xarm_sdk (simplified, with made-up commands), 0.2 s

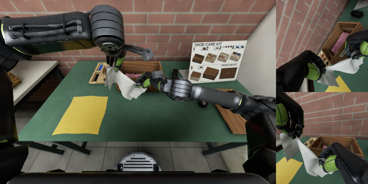R 447 3 184, 11 72 -68, 98 2 18, 0, tips 16 42 122, 22 55 125, 4 55 124, -13 51 121, -28 53 109. L 452 95 284, 12 32 -94, -99 16 -7, 0, tips 16 -40 123, 21 -55 125, 4 -53 125, -12 -49 121, -27 -51 109. Base. Head 0 49. Camera 100 0 527, 66 0 -75, 0 -100 0
right.set_servo_cartesian([447.4, 3.4, 184.3, 165.3, -45.2, 101.6])
right.set_gripper_position(0)
right.move_thumb(15.7, 42.3, 122.0)
right.move_index(21.6, 55.2, 125.1)
right.move_middle(4.5, 55.0, 124.2)
right.move_ring(-12.6, 50.9, 121.4)
right.move_little(-27.5, 53.0, 109.2)
left.set_servo_cartesian([452.4, 95.2, 284.0, -175.8, 19.6, -97.6])
left.set_gripper_position(0)
left.move_thumb(15.7, -40.2, 123.0)
left.move_index(21.2, -54.6, 125.2)
left.move_middle(4.3, -52.9, 124.9)
left.move_ring(-12.2, -48.6, 121.4)
left.move_little(-27.2, -51.2, 109.4)
base.move(0.0, 0.0, 0.0)
head.move(0.1, 48.8)

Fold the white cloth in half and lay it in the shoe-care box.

right.set_servo_cartesian([454.6, -10.1, 199.0, 167.0, -39.3, 100.5])
right.move_thumb(16.7, 52.2, 118.0)
right.move_index(20.7, 46.4, 121.8)
right.move_middle(3.8, 53.2, 123.1)
right.move_ring(-12.6, 51.4, 121.4)
right.move_little(-27.1, 53.7, 109.1)
left.set_servo_cartesian([456.6, 93.6, 284.6, -175.2, 14.7, -97.4])
left.move_thumb(16.5, -53.5, 117.8)
left.move_index(20.5, -45.9, 122.0)
left.move_middle(4.4, -49.8, 123.6)
left.move_ring(-12.2, -48.5, 121.4)
left.move_little(-27.1, -51.1, 109.4)
base.move(-0.1, -0.1, 0.0)
